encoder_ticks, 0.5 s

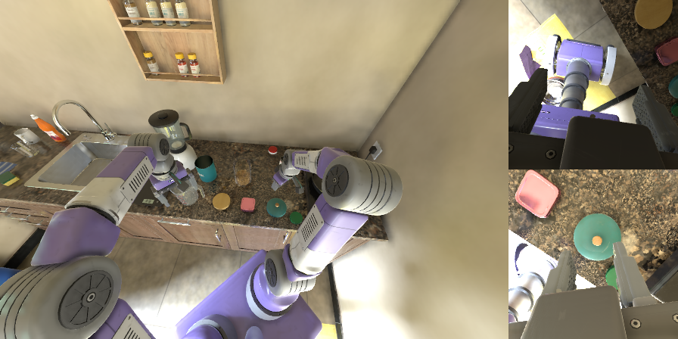R joints 28 -3 -12 126 -12 34 -35, 302 -411 215, 23 0 -97, 2 -100 0, 42. L joints -39 32 -4 80 -14 80 39, 428 -38 360, 0 0 -100, 0 -100 0, 94. Torso joints 351. Camera 29 -47 875, 49 -39 -78, -63 -78 0
2367,2017,1916,3486,1911,2433,1654,42,1607,2417,2000,2953,1886,2960,2491,94,351

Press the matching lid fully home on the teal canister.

2416,2059,1775,3636,2408,2209,1017,42,1607,2417,2000,2954,1886,2960,2491,94,351
